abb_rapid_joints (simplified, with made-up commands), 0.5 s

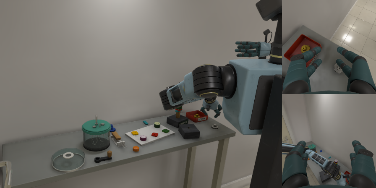R joints 36 42 -11 136 87 -54 86, 420 -50 477, 40 91 -7, 92 -40 2, 112, tips 19 -66 131, 19 66 131, -19 66 131, -19 -66 131. L joints 55 17 -73 81 -139 53 -65, 587 -41 77, 49 -39 -78, -62 -78 -1, 38, tips 19 27 131, 19 -27 131, -19 -27 131, -19 28 131. Torso joints 777. Base. Camera -729 581 648, 94 -14 -33, -13 -99 5
T_ROB_R: MoveAbsJ [35.7,42.3,-10.6,136.1,87.3,-53.7,86.0], v10, fine, tool0;
T_ROB_R: g_MoveTo 111.7;
T_ROB_R: Set_thumb [18.6,-65.8,131.2];
T_ROB_R: Set_index [18.6,65.7,131.2];
T_ROB_R: Set_middle [-18.6,65.7,131.2];
T_ROB_R: Set_ring [-18.6,-65.7,131.2];
T_ROB_L: MoveAbsJ [55.3,17.4,-73.0,80.7,-139.2,53.2,-64.7], v10, fine, tool0;
T_ROB_L: g_MoveTo 38.4;
T_ROB_L: Set_thumb [18.6,27.3,131.3];
T_ROB_L: Set_index [18.6,-27.3,131.3];
T_ROB_L: Set_middle [-18.6,-27.4,131.3];
T_ROB_L: Set_ring [-18.6,27.6,131.4];
Set_torso [777.0];
Set_base [0.0,0.0,0.0];

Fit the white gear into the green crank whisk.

T_ROB_L: MoveAbsJ [53.0,19.5,-75.3,85.6,-137.4,49.8,-69.7], v100, fine, tool0;
T_ROB_L: g_MoveTo 38.5;
T_ROB_L: Set_thumb [18.6,27.8,131.3];
T_ROB_L: Set_index [18.6,-27.8,131.2];
T_ROB_L: Set_middle [-18.6,-27.3,131.3];
T_ROB_L: Set_ring [-18.6,27.8,131.5];
